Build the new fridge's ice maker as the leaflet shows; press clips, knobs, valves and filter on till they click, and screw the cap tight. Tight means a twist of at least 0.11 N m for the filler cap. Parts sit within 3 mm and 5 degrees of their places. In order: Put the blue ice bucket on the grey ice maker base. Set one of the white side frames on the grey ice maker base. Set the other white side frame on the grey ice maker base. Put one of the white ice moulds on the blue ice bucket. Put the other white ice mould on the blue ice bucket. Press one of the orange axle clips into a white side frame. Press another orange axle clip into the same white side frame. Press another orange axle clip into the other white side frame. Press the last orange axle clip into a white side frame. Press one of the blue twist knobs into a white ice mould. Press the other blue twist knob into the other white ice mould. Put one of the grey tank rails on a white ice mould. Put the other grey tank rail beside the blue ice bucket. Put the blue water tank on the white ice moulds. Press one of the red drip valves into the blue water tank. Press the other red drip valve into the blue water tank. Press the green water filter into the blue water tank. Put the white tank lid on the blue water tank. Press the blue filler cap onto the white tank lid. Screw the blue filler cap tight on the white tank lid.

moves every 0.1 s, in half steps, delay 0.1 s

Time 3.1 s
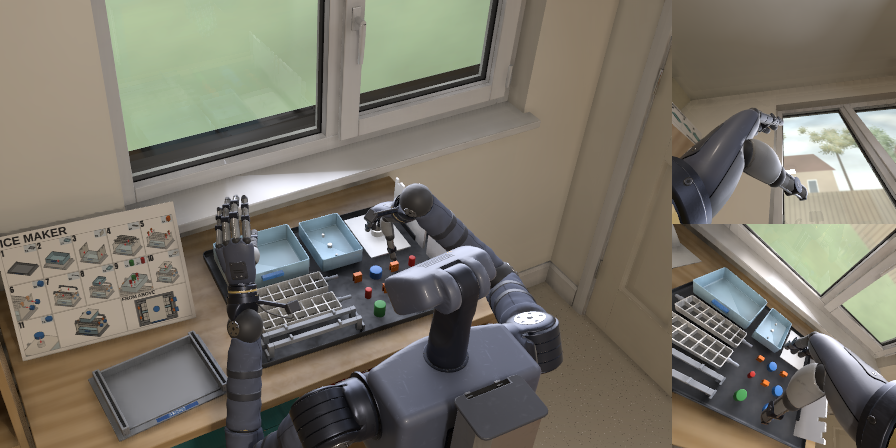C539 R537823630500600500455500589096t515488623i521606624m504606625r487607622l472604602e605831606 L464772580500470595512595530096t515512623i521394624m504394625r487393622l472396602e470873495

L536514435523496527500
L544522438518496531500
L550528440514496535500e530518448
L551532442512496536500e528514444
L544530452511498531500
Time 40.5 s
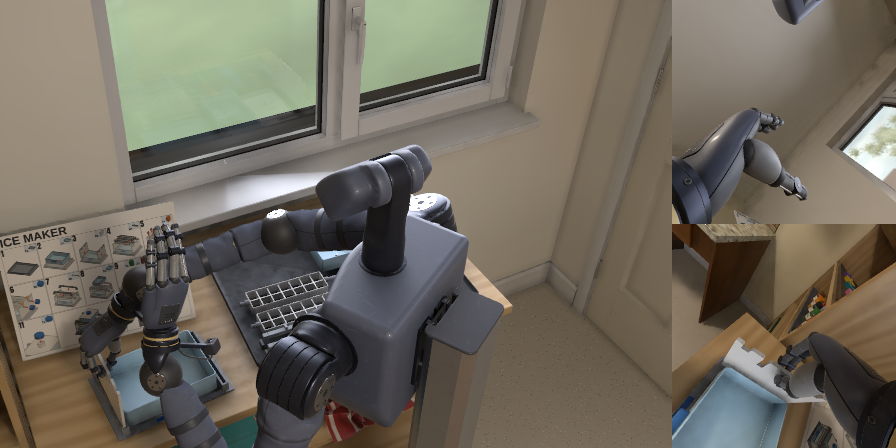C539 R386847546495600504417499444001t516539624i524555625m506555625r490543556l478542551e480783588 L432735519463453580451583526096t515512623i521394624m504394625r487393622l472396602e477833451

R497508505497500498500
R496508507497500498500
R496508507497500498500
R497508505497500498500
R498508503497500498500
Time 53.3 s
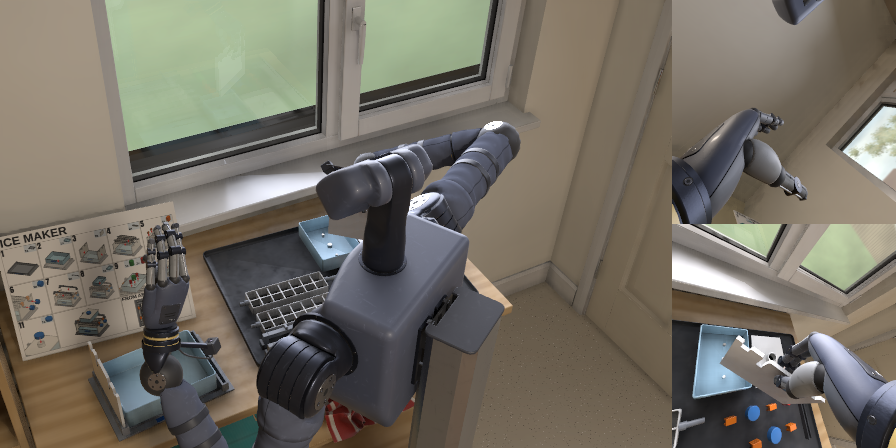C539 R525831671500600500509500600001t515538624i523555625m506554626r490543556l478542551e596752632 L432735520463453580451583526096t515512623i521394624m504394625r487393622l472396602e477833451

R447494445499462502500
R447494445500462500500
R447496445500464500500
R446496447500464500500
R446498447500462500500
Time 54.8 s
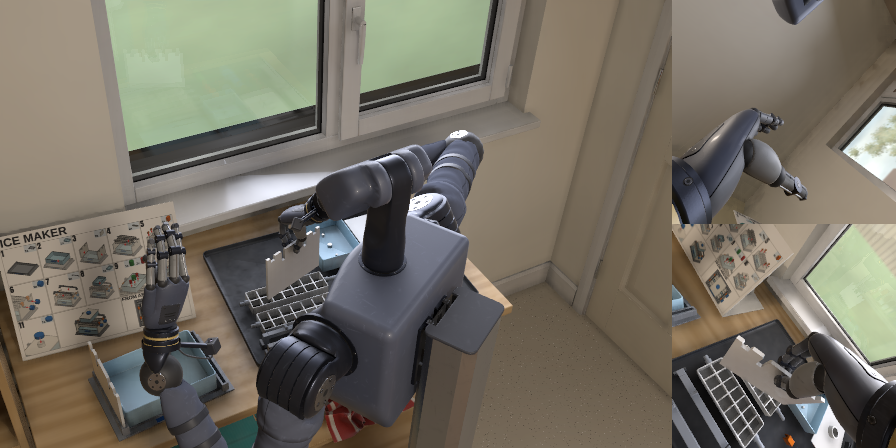C539 R483830628500600500419500559001t515538624i523555625m506554626r490543556l478542551e578764639 L432735520463453580451583526096t515512623i521394624m504394625r487393622l472396602e477833451

R446498447499464502500
R446496447499462502500
R447496445500462500500t500516494m499491495
R447496445500464500500
R446496447500464500500e440510505
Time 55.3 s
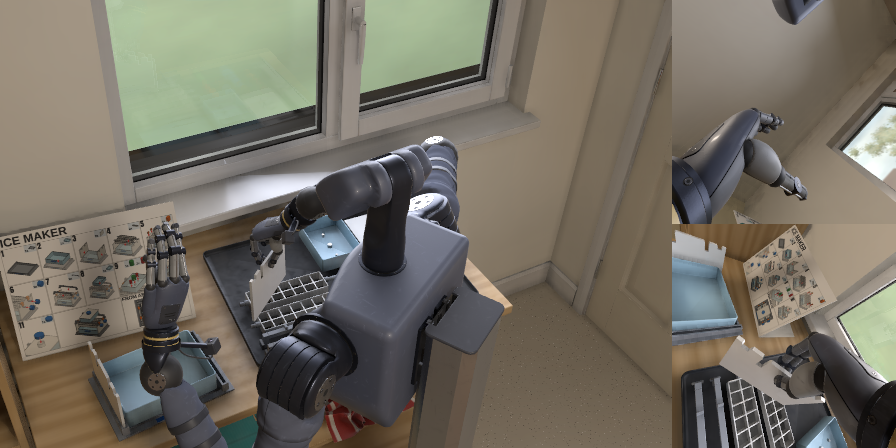C539 R468829613500600500404500527001t515538624i523555625m506554626r490543556l478542551e564770642 L432735520463453580451583526096t515512623i521394624m504394625r487393622l472396602e477833451

R446494447499462502500e440506502
R447496445499462502500e439508499
R447496445500464500500e436510497
R447494445500464500500e432504495
R447494445500464500500
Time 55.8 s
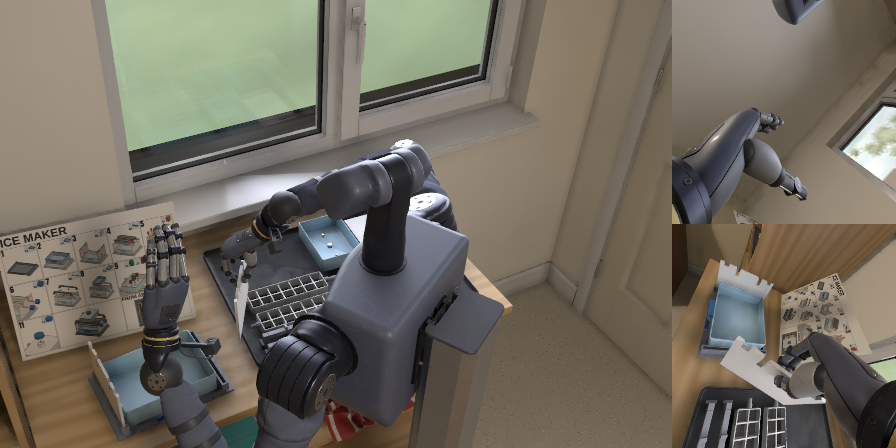C539 R452828596501600500401501489001t515538624i523555625m506554626r490543556l478542551e542773641 L432735520463453580451583526096t515512623i521394624m504394625r487393622l472396602e477833451

R448494448499462502500
R450496449499462502500
R455498452499466502500
R464504460500468500500
R476516475500474500500
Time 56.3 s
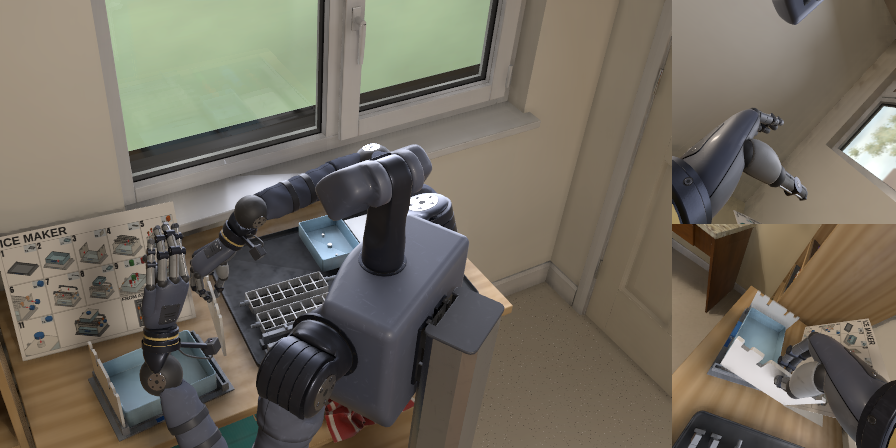C539 R439828584500600500409500458001t515538624i523555625m506554626r490543556l478542551e528774638 L432735520463453580451583526096t515512623i521394624m504394625r487393622l472396602e477833451

R485528486502482501500
R496522495
R500506500499498502500
hold
hold
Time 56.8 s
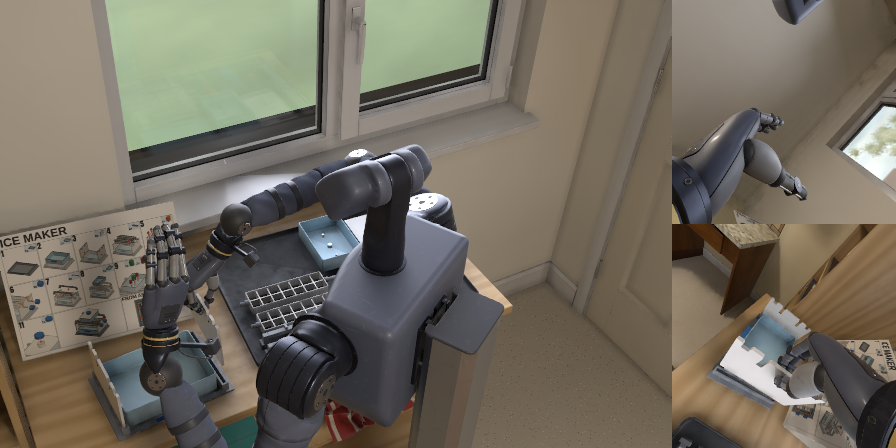C539 R436832580500600500416500446001t515538624i523555625m506554626r490543556l478542551e523776635 L432735520463453580451583526096t515512623i521394624m504394625r487393622l472396602e477833451

hold
R502524497502498504500
R505548496505494508500
R506556494504492509500e508522495
R506548494504494509500
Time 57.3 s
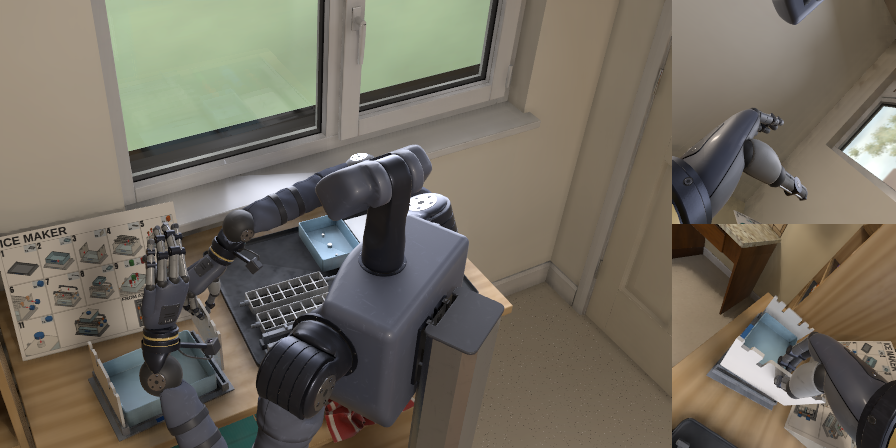C539 R436839579496600502418498443001t515538624i523555625m506554626r490543556l478542551e524780635 L432735519463453580451583526096t515512623i521394624m504394625r487393622l472396602e477833451

R504528498504496505500
hold
hold
hold
hold
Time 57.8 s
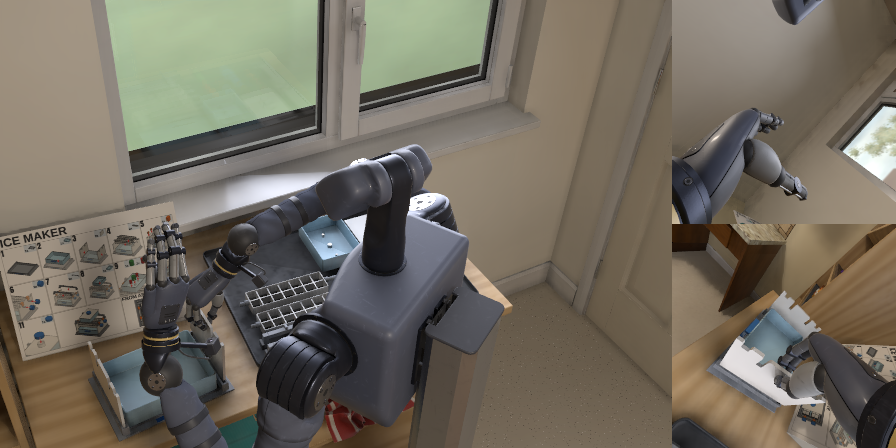C539 R436844579493600504419497441001t515538624i523555625m506554626r490543556l478542551e524781634 L432735520463453580451583526096t515512623i521394624m504394625r487393622l472396602e477833451

hold
Rt499516494
R500500500502500501500
R500504500
R501508498
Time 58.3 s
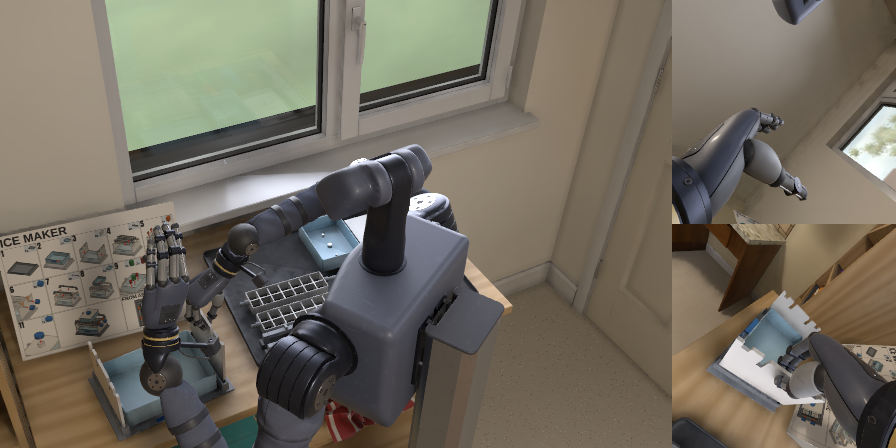C539 R436844579493600504419497441001t514538624i523555625m506554626r490543556l478542551e524781634 L432735520463453580451583526096t515512623i521394624m504394625r487393622l472396602e477833451

R497506498
R493504496
R490502494
R494500494
R503500495
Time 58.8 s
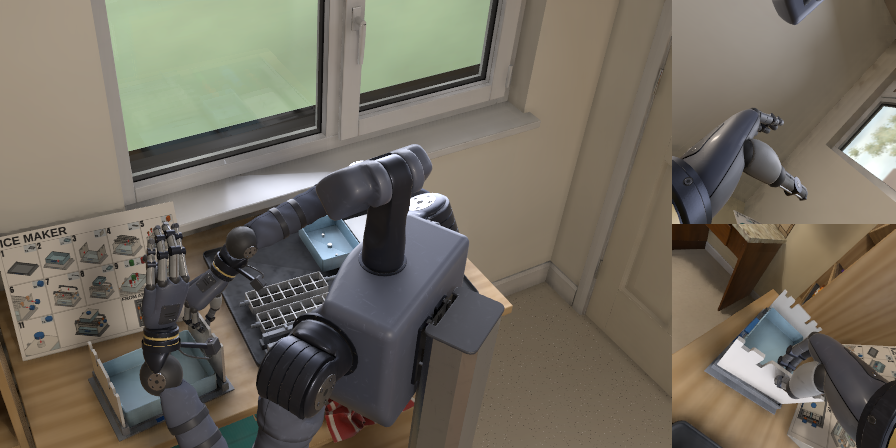C539 R435846578493600504419497441001t514538624i523554625m506554626r490543556l478542551e523782633 L432735520463453580451583526096t515512623i521394624m504394625r487393622l472396602e477833451

R509502496
R511504498
R507506500
R502510504498502499500
R498512506497502498500
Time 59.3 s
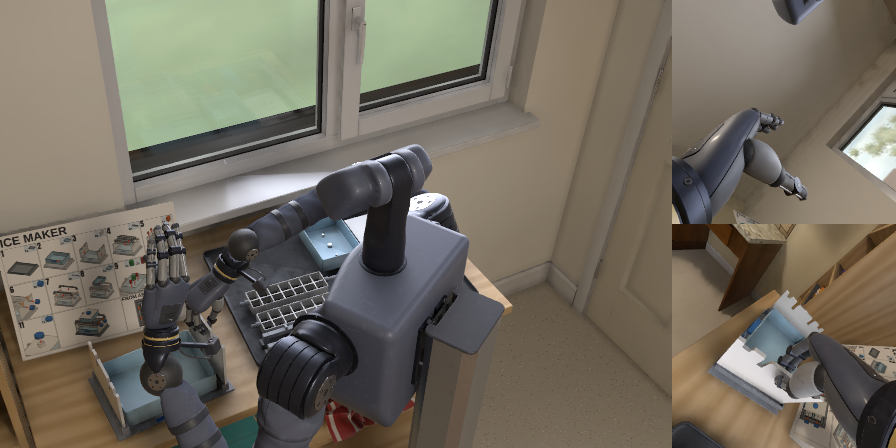C539 R436846578492600504419496441001t514538624i523554625m506554626r490543556l478542551e524783633 L432735520463453580451583526096t515512623i521394624m504394625r487393622l472396602e477833451

R500500500500500500500
R503500499
hold
hold
hold
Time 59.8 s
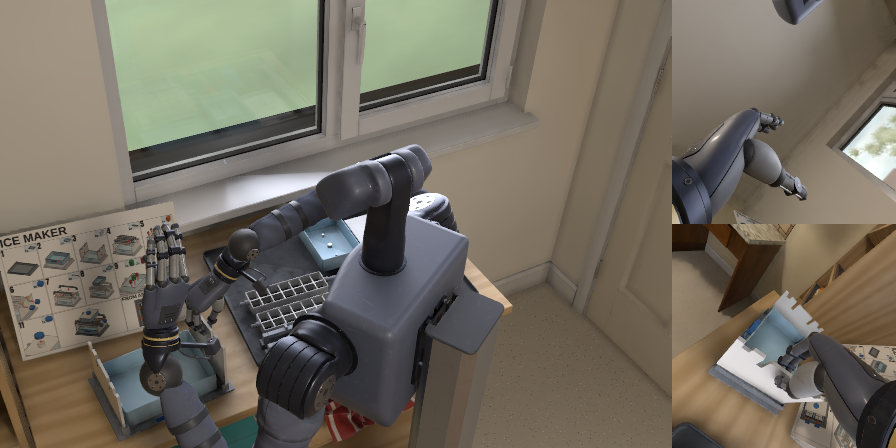C539 R437846578492600504419496441001t514538624i523554625m506554626r490543556l478542551e524783633 L432735520463453580451583526096t515512623i521394624m504394625r487393622l472396602e477833451

hold
R500502500498500499500
R500506500
R501510503499500497500
R500514504498500496500
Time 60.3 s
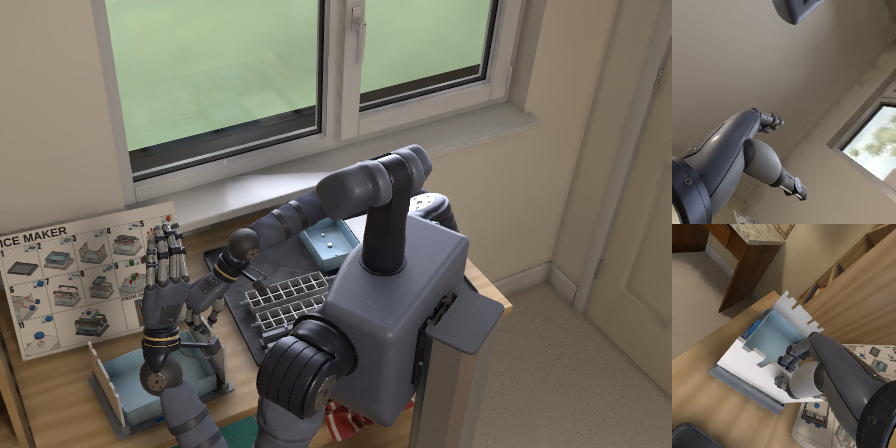C539 R437846578493600503419496442001t514538624i523554625m506554626r490543556l478542551e524783633 L432735520463453580451583526096t515512623i521394624m504394625r487393622l472396602e477833451

R500500500500500500500
hold
hold
hold
R500500500
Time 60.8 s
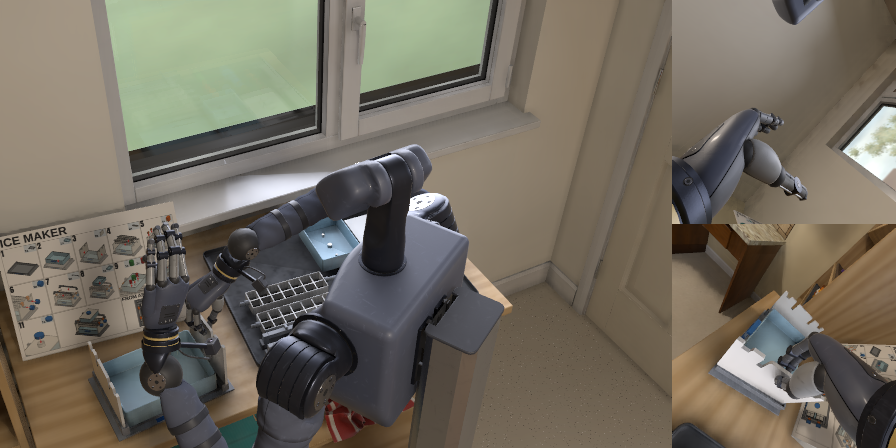C539 R437846578493600502419496442001t514538624i523554625m506554626r490543556l478542551e524783633 L432735520463453580451583526096t515512623i521394624m504394625r487393622l472396602e477833451

hold
R500498500
R500486500t501516494
R500474500
R500464500
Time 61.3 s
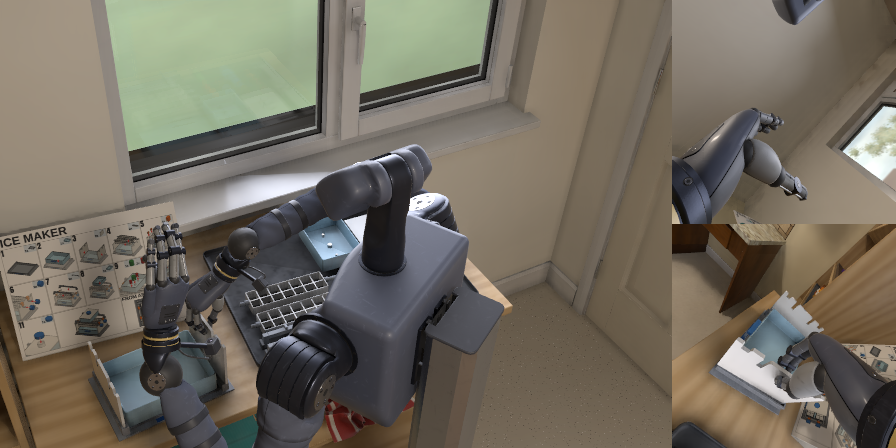C539 R437845578493600503419496442001t514538624i523554625m506554626r490543556l478542551e524783634 L432735520463453580451583526096t515512623i521394624m504394625r487393622l472396602e477833451

R501464498
R499464502
R497466505498500499500
R495468508495498497500
R494472510496498495500
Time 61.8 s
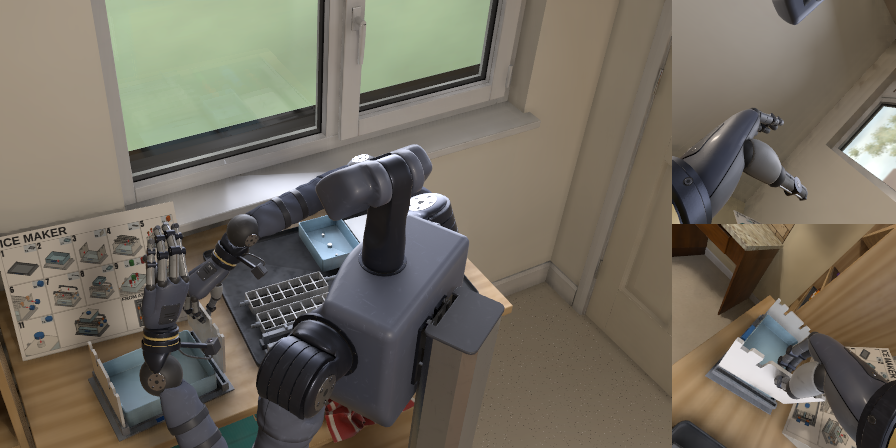C539 R436836578493600502419496442001t514538624i523554625m506554626r490543556l478542551e525779635 L432735520463453580451583526096t515512623i521394624m504394625r487393622l472396602e477833451

R496482507
R497492501498500499500
R500498500
hold
hold
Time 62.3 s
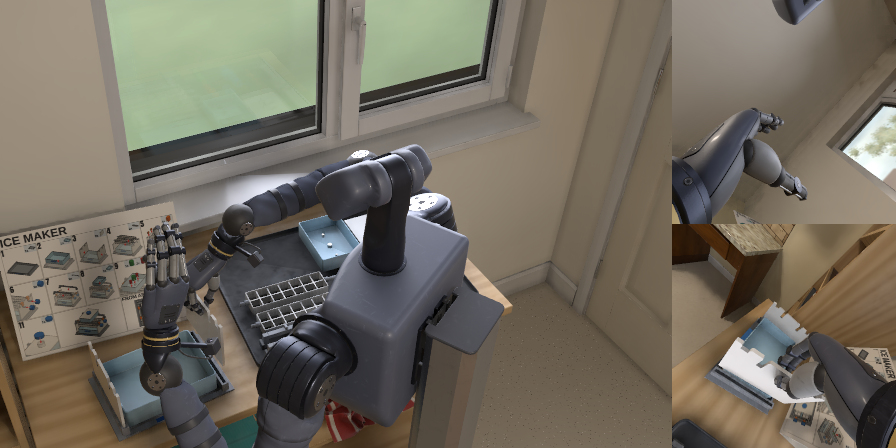C539 R435832579496600500419496441001t514538624i523554625m506554626r490543556l478542551e524776635 L432735520463453580451583526096t515512623i521394624m504394625r487393622l472396602e477833451

hold
R504524498503502502500
R505548496507506504500
R506556494506506506500
R507548497506504506500
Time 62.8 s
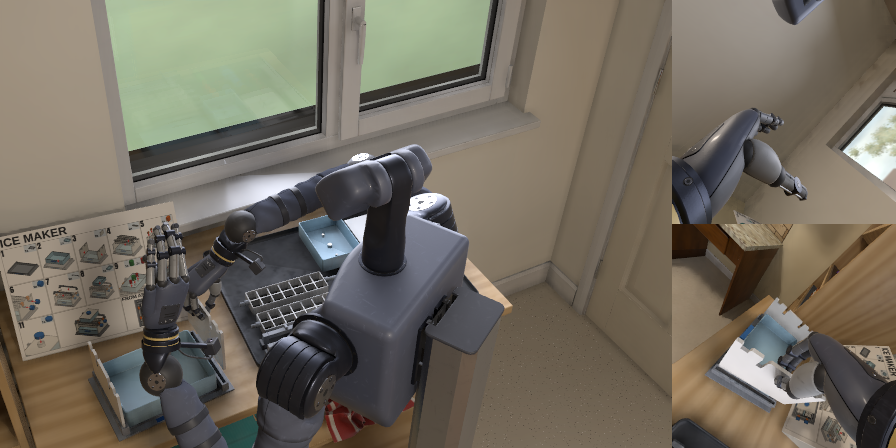C539 R436838579494600502418497443001t514538624i523554625m506554626r490543556l478542551e525779635 L432735519463453580451583526096t515512623i521394624m504394625r487393622l472396602e477833451

R506528499
R501508498
hold
hold
hold
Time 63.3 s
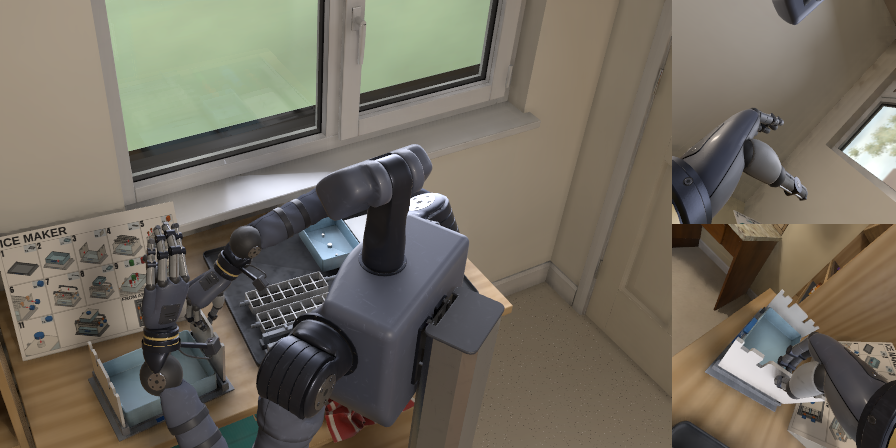C539 R437844579492600505417496444001t514538624i523554625m506554626r490543556l478542551e525783634 L432735520463453580451583526096t515512623i521394624m504394625r487393622l472396602e477833451

hold
R501498503
R501498503503502499500
R501500503
R500506500
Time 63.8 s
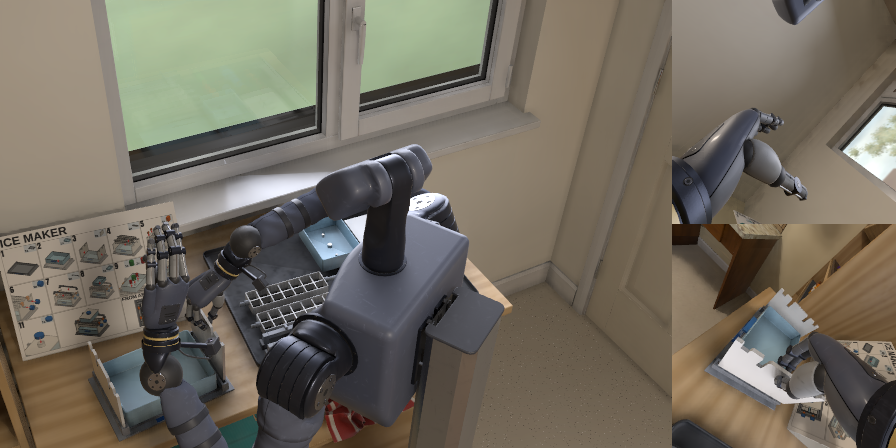C539 R437844579492600506417497445001t514538624i523554625m506554626r490543556l478542551e525783634 L432735520463453580451583526096t515512623i521394624m504394625r487393622l472396602e477833451

R498508499e496498500
R496506495
R492502495
R493500493
R499500494
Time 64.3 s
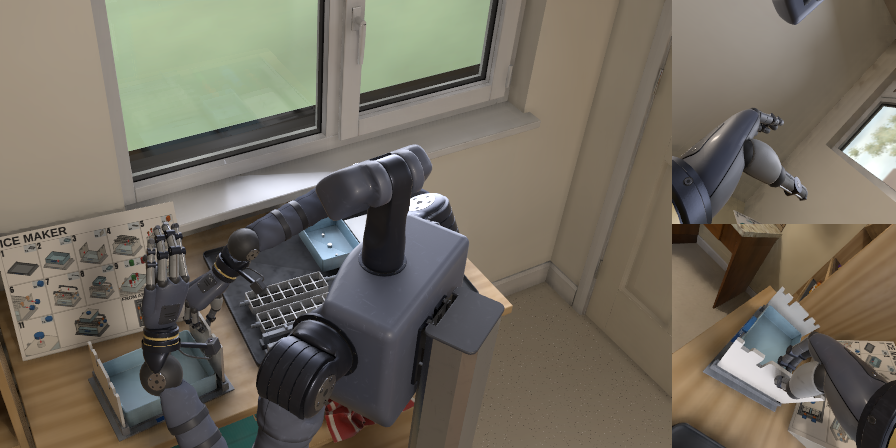C539 R435846579492600506417497445001t514538624i523554625m506554626r490543556l478542551e524783633 L432735520463453580451583526096t515512623i521394624m504394625r487393622l472396602e477833451

R505502496
R511502498
R510504499
R503508502498500499500
R500510504497500498500
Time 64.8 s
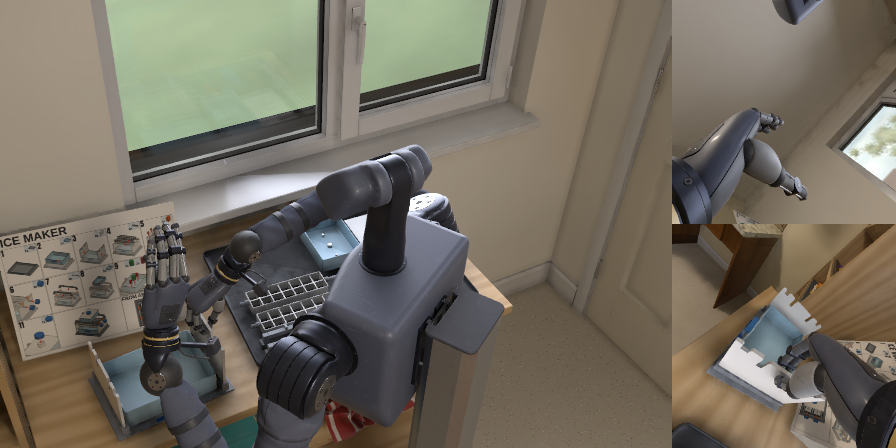C539 R437847578492600506417497445001t514538624i523554625m506554626r490543556l478542551e525784633 L432735520463453580451583526096t515512623i521394624m504394625r487393622l472396602e477833451

R497510505497500498500
R497510505495500497500
R497508505
R497506505497500498500
R498508503497500498500
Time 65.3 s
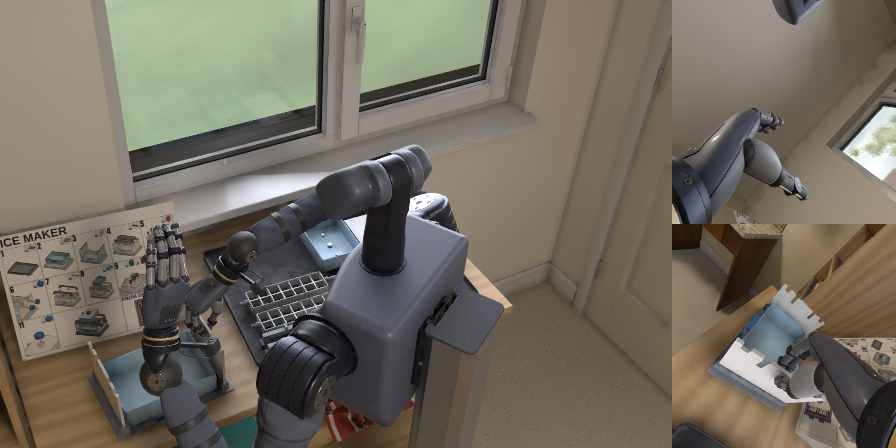C539 R436850579495600502417497445001t514538624i523554625m506554626r490543556l478542551e524784633 L432735520463453580451583526096t515512623i521394624m504394625r487393622l472396602e477833451

R499510502
R502510501
R502510501t502516494i498492497m500490495
R500506500
hold
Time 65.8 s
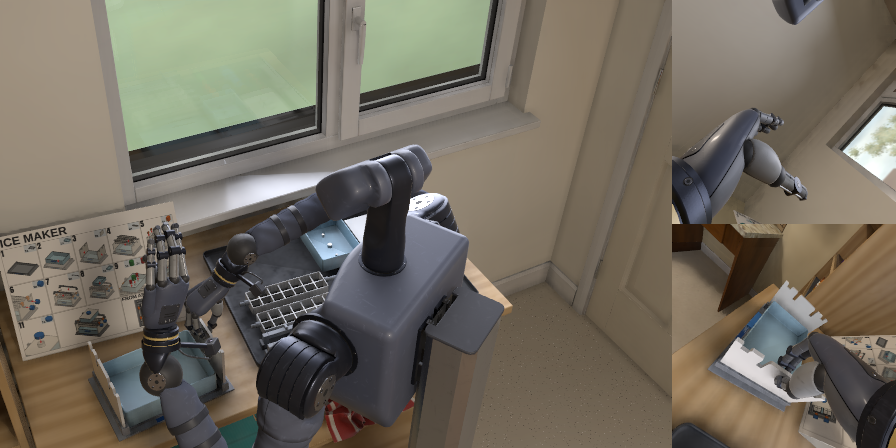C539 R436852580495600501417496445001t514538624i523554625m506554626r490543556l478542551e524785632 L432735520463453580451583526096t515512623i521394624m504394625r487393622l472396602e477833451

hold
R500502500t501514495i499494497m499492496
Rt501506498i500497499m500497498
Rt500499500i500501500m500501500
Rt500498500i500502500m500502500
Rt500497500i500503500m500503500
Rt500496500i500504500m500504500
R500500500t500491500i500510501m500511500r500499504l500499503
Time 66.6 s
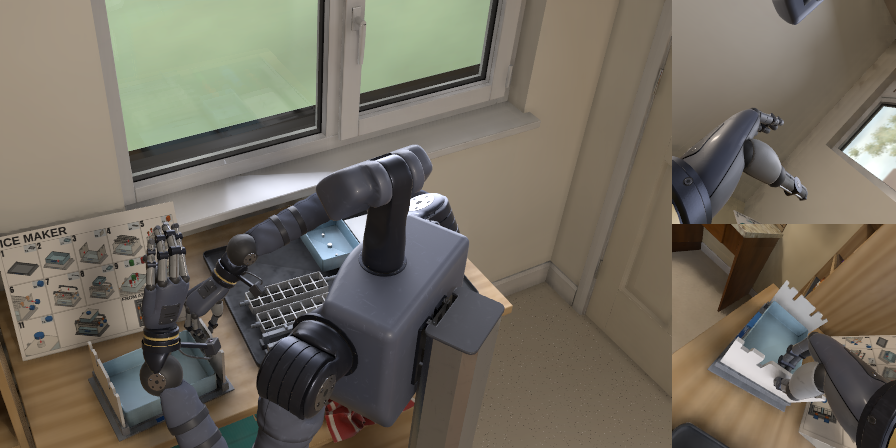C539 R436853580495600501417497445006t514535625i523556625m507556626r490543556l478542551e524785632 L432735520463453580451583526096t515512623i521394624m504394625r487393622l472396602e477833451

hold
Ri500507500r500498507l501498506
Rl500499503
Rt501499500i501501500r500501503l500500503
Rr500500502l500500502
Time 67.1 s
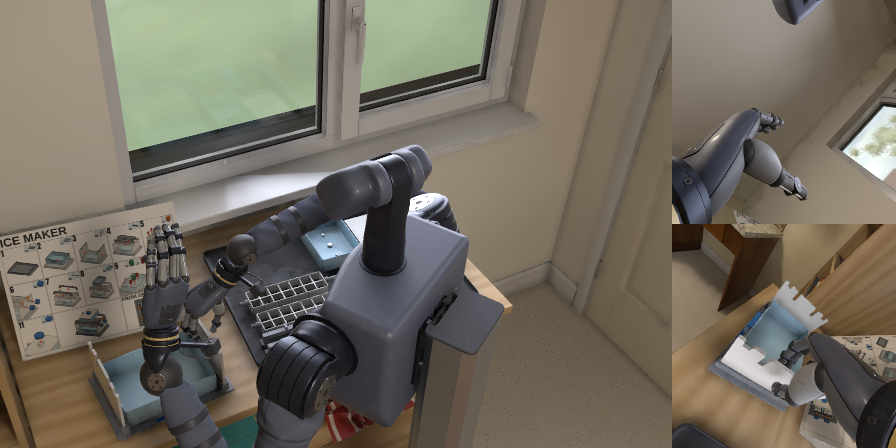C539 R436853580495600501417497445025t514527624i523567625m507567626r490541563l478540556e524786632 L432735520463453580451583526096t515512623i521394624m504394625r487393622l472396602e477833451

Rr500500502
hold
Rm499500500r500499501l501500501
Rr500499501
Rl500499501
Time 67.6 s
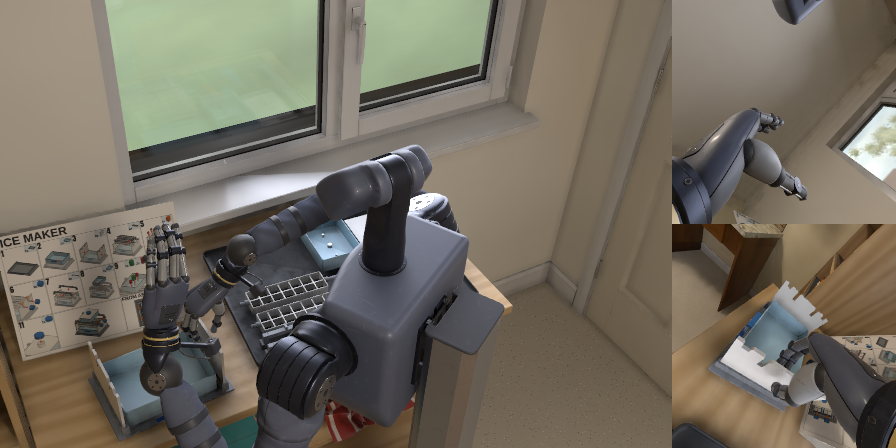C539 R436853580495600501417497445026t515526624i524567626m506567626r490540566l479540559e524786632 L432735520463453580451583526096t515512623i521394624m504394625r487393622l472396602e477833451

R500498500l500499501
R500482500
R500460500
R500452500
R501456498
R500472500
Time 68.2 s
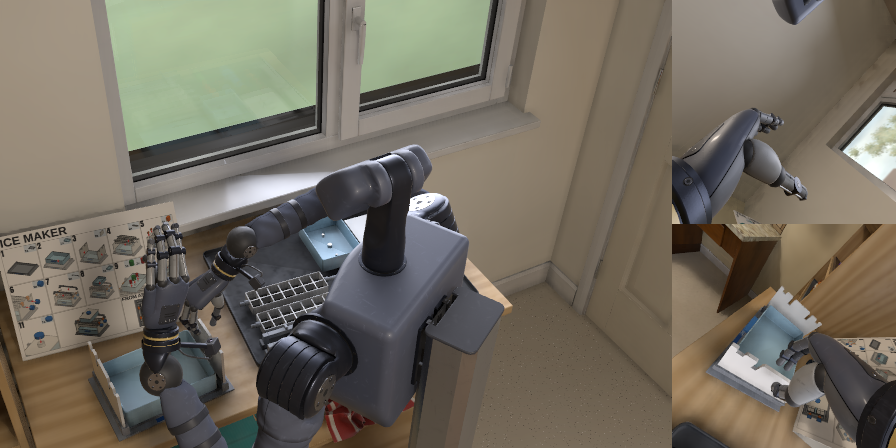C539 R436846580495600501417496445026t515526624i524567626m506567626r490540566l479539560e525783634 L432735520463453580451583526096t515512623i521394624m504394625r487393622l472396602e477833451

R500490500
hold
hold
Ri500501500
Rt500493501i499509502m500493495
Rt500480502i497523502m499481480
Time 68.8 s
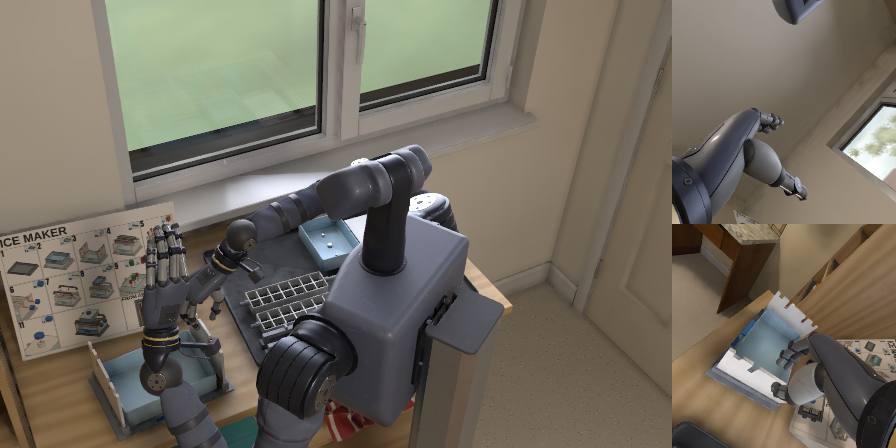C539 R436842580495600501417497445026t515526625i524568626m506567625r490540566l479539560e525781634 L432735520463453580451583526096t515512623i521394624m504394625r487393622l472396602e477833451

Rt500469500i494531499m500477462
Rt500470497i495528496m501485461
Rt500480496i494516496m501497472
Rm500501487
Rm500500495
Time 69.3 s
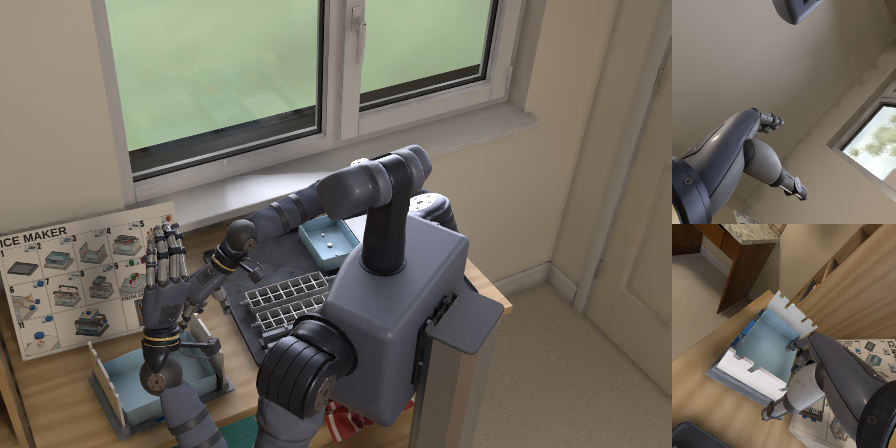C539 R436842580495600501417497445071t515489623i516605624m506544576r490540566l479539560e525781634 L432735520463453580451583526096t515512623i521394624m504394625r487393622l472396602e477833451

Rt500499500m500500498
R502498501t500504501i500496501
R519492512t500517502i500484502e517486511
R541486529500502500500t500517501i500483501
R566486545498504499500t500513500i500487500
R585490556499506497500t500511500i500489500
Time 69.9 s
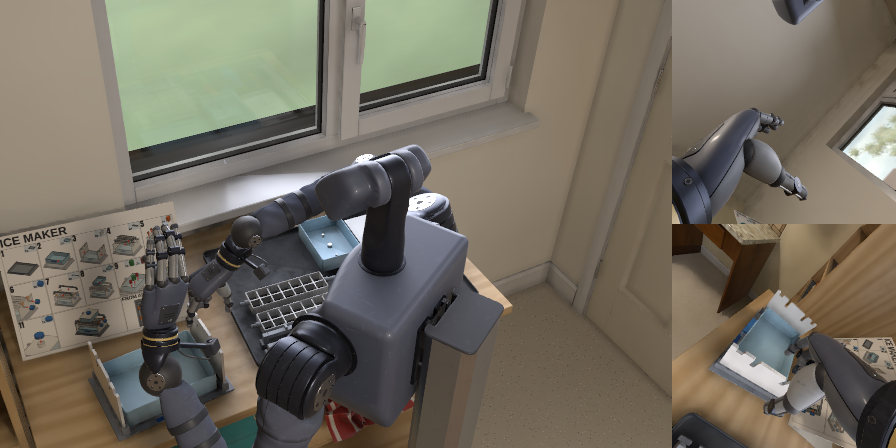C539 R442840584495600501416497446048t515504624i515589625m506544574r490540566l479539560e534778638 L432735519463453580451583526096t515512623i521394624m504394625r487393622l472396602e477833451

R592494561499506497500t500514500i500487500
R591500562499506497500t500506500i500496500
R589512561499506497500t500499500i500499500
R588526559499506497500t500502500i500497500
R583544555499506497500t500503500i500495500
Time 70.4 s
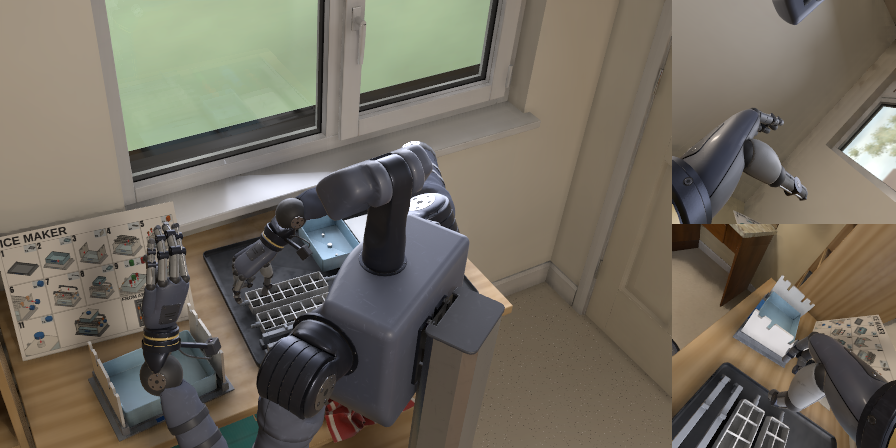C539 R464840599497600501413498450033t515514624i515579625m506544574r490540566l479539560e556772642 L432735520463453580451583526096t515512623i521394624m504394625r487393622l472396602e477833451

R577558554499508497500t500504500
R569570548498508496500t500502500i500497500
R561578541499506497500t501508499i501491499m500500498r500500498l500500498e528496494
R550572534499504497500t500500499i500499500m500499500r499500500l501500500
R538556526501504498500t500501500i500502500m500500501r500500501
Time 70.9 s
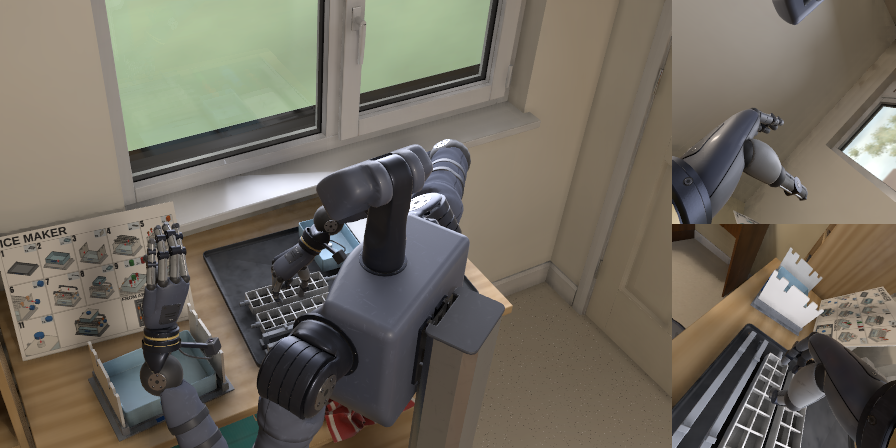C539 R484857613499600500410499456024t515519624i516572625m506544574r490540566l479539559e573770640 L432735520463453580451583526096t515512623i521394624m504394625r487393622l472396602e477833451

R522534514m500500501r500500501l500500501
R508514505
hold
hold
Rt500499500
hold
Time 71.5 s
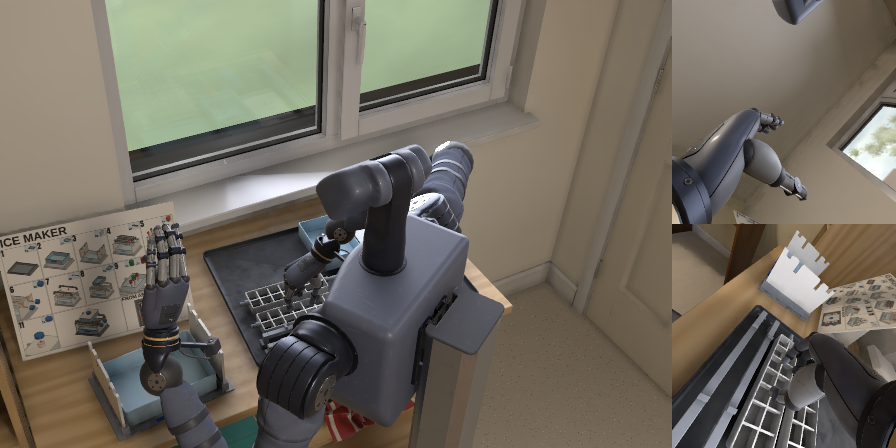C539 R490865617500600500409500458024t515520624i516574625m506544574r490540566l478539560e574771639 L432735520463453580451583526096t515512623i521394624m504394625r487393622l472396602e477833451

R498502499
R497516501498500499500
R497530501
R497534501
R500532500
R500528500
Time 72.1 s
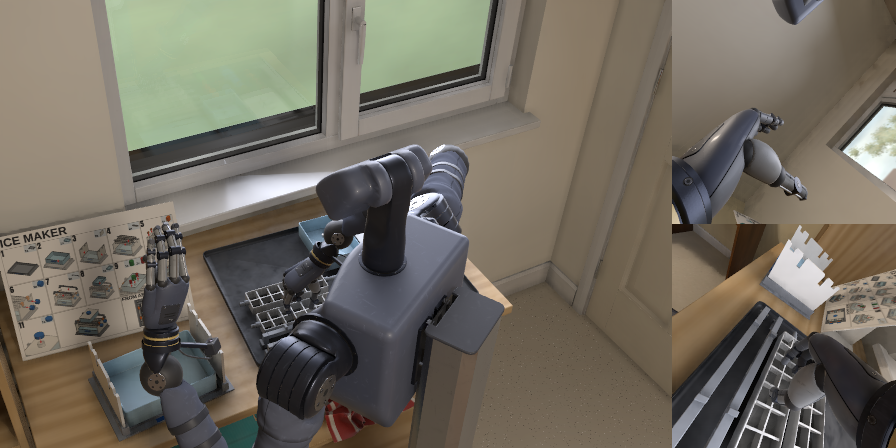C539 R489870617500600500409500458025t515519624i516574625m506544574r490540566l478539560e572773639 L432735520463453580451583526096t515512623i521394624m504394625r487393622l472396602e477833451

R502524501
R501514498
R500504500
hold
Rt500505500i500496500
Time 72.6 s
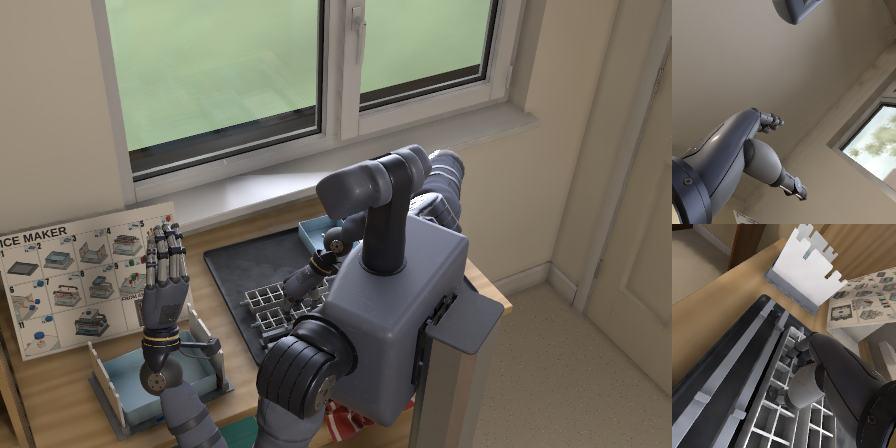C539 R489875617500600500409500458025t515519624i516574625m506544574r490540566l478539560e570776639 L432735520463453580451583526096t515512623i521394624m504394625r487393622l472396602e477833451

hold
Rt500505500i500496500
Rt499504500i499496500
Ri499496500
Rt500501500i500499500
Rt501508498i501492498m500500499r500500499l500500499
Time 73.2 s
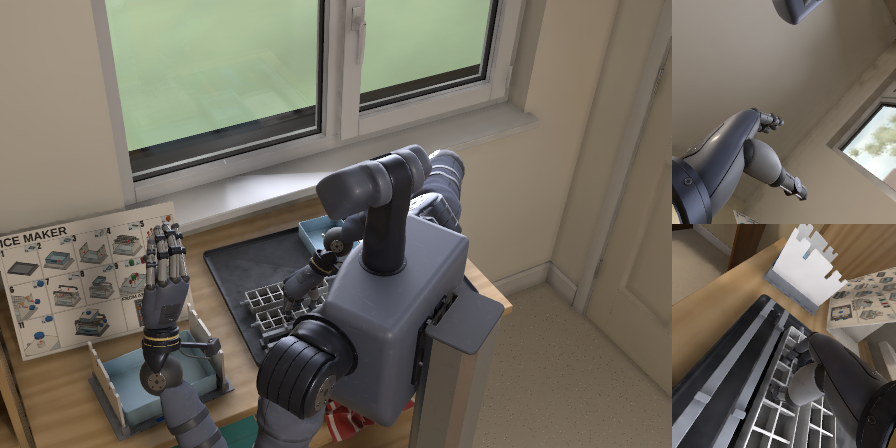C539 R489875617500600500409500458018t515524625i515570626m506543574r490540566l478539560e570776639 L432735519463453580451583526096t515512623i521394624m504394625r487393622l472396602e477833451

Rt502515496i502485496m500500497r500500497l501500497
Rt502519494i503481494
Rm500500497r500500497l501501497
Rt501519495i502480494m500500497r500500497l501501497
Rm500500497r500500497
Rt502519495i502481495m500500497r500500497l500500498
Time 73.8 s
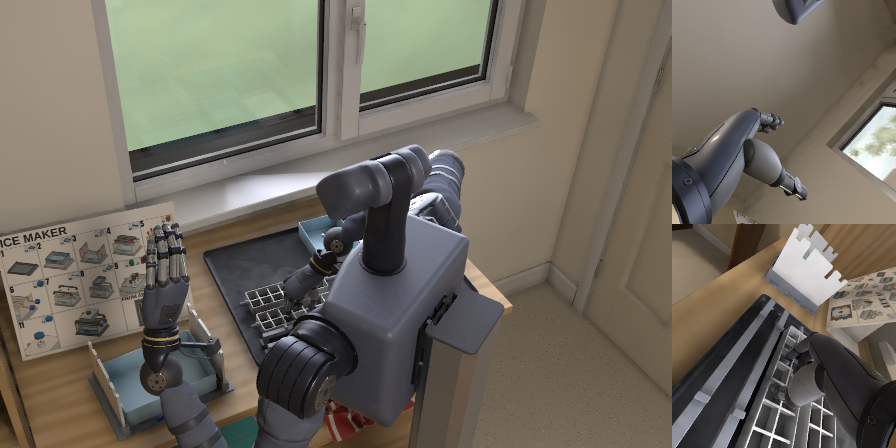C539 R489875617500600500409500458015t515526624i515568625m506544569r490540561l479540555e570776639 L432735520463453580451583526096t515512623i521394624m504394625r487393622l472396602e477833451

R500492500
R500470500m500500497r500501497l500500498
R500448500
R500436500i503481494m500500497l500501498
R496430495
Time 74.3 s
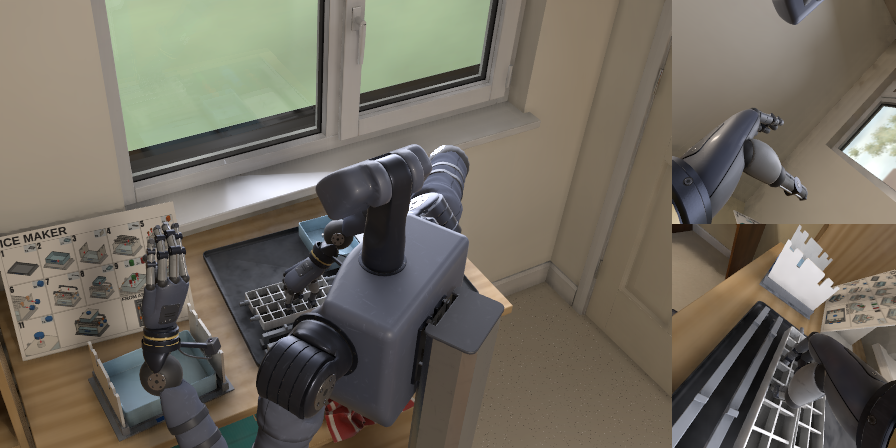C539 R489868617500600500409500458015t515526624i515568625m506544565r490541558l479540552e572773639 L432735520463453580451583526096t515512623i521394624m504394625r487393622l472396602e477833451

R479422482498498499500m500501498r499501499l500501499
R461420468498496499500
R445428456500496500500
R436436445500496500500r500502499l500501500e452500512
R432442440500496500500
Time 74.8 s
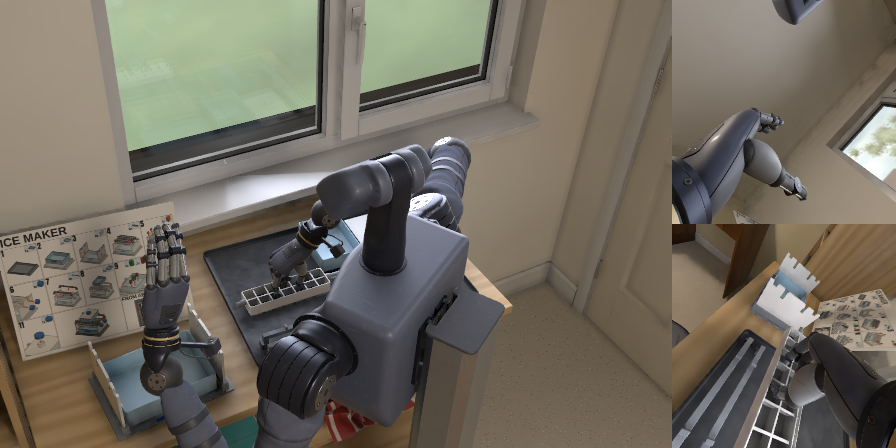C539 R480848609500600499410500456016t515526624i516568625m506545563r490541557l478541551e572768640 L432735520463453580451583526096t515512623i521394624m504394625r487393622l472396602e477833451

R430446439500496500500
R427452437500496500500
R423460434500496500500
R421472433500496500500
R420480432
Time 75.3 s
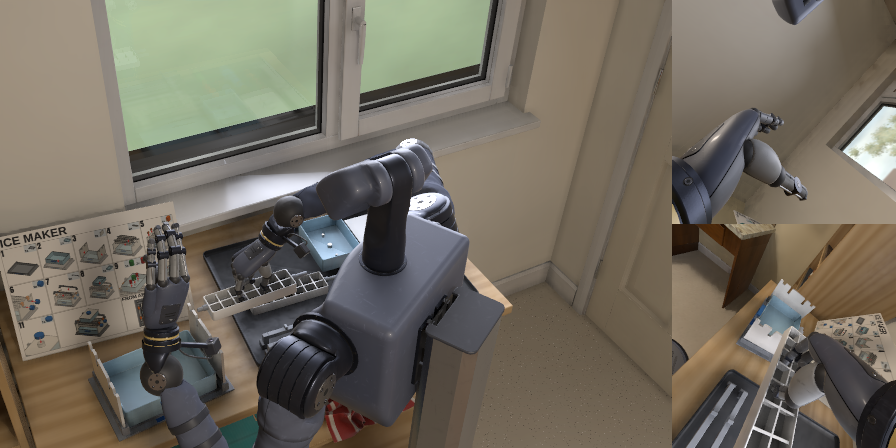C539 R458834590501600500412501452016t515526624i516568625m506545563r490543556l478542551e546773641 L432735520463453580451583526096t515512623i521394624m504394625r487393622l472396602e477833451

R421492431499496502500e399516481
R421500431
R421504431502496501500
R419508430
R419512430499498502500
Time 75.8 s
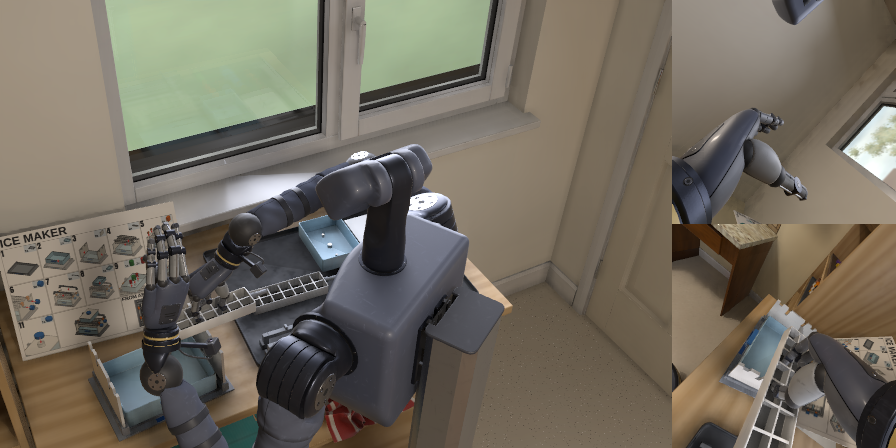C539 R438834573501600500414501449016t515526624i516568625m506545563r490543556l478542551e524777635 L432735520463453580451583526096t515512623i521394624m504394625r487393622l472396602e477833451

R423516432499496502500e414516445
R424522433e419512441
R433526441501496503500
R455534462
R480538483
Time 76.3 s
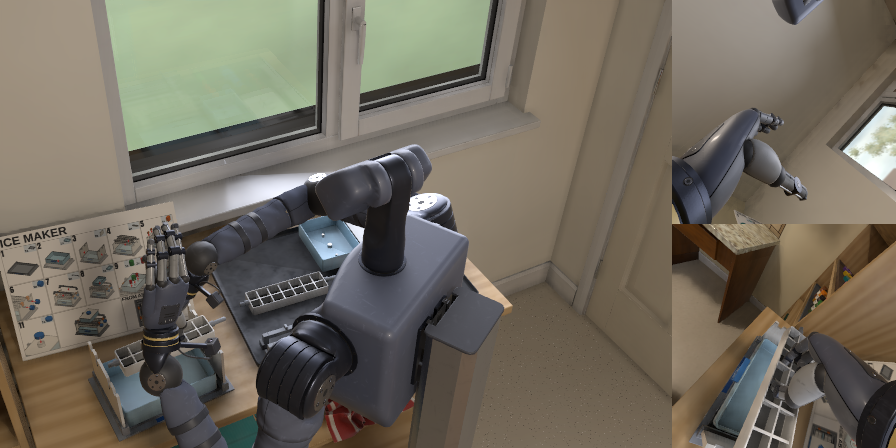C539 R418840555501600499416500446016t515526624i516568625m506545563r490543556l478542551e501782620 L432735519463453580451583526096t515512623i521394624m504394625r487393622l472396602e477833451

R495524497500500500500
hold
hold
hold
R503512499502500504500
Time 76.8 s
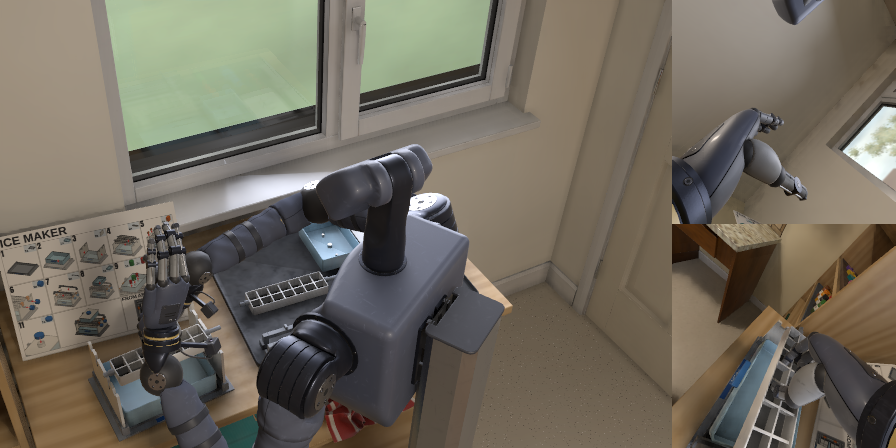C539 R416844554501600499416500446016t515526624i516568625m506545563r490543556l478542551e499784616 L432735520463453580451583526096t515512623i521394624m504394625r487393622l472396602e477833451

R504522498503500507500
R504516498
hold
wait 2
R500502500
R502506501
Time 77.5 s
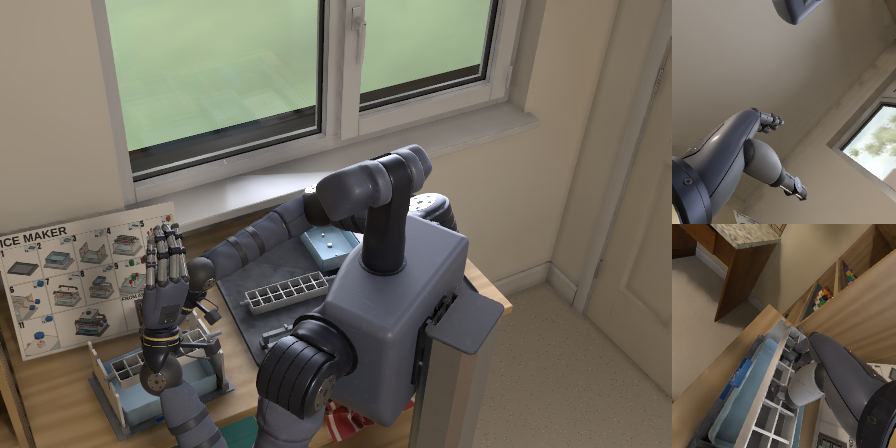C539 R417847553498600501416498446016t515526624i516568625m506545563r490543556l478542551e499786616 L432735519463453580451583526096t515512623i521394624m504394625r487393622l472396602e477833451

R502510501
R500510500
R501510498
R500510500
R500512500
